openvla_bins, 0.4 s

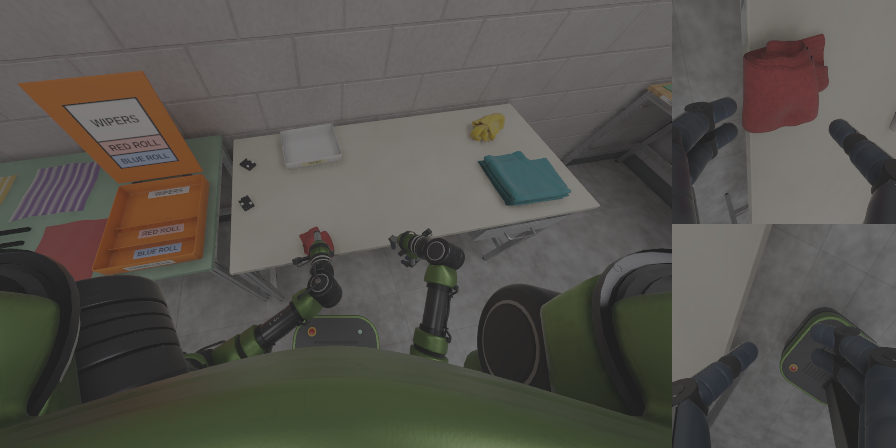R 230 106 808, -2 34 94, 65 72 -25, 43, tips 0 -30 145, 12 29 147, -12 29 147. L -59 89 796, -9 -4 99, -15 -99 -6, 76, tips 0 47 146, 12 -46 147, -12 -46 146. Base. Head 0 62. Camera 1645, 0 -47 -88

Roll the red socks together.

128 128 128 128 128 128 85 128 128 128 128 128 128 128 128 128 131 152 133 182 119 132 154 128 128 128 128 128 128 128 128 128 128 128 128 128 128
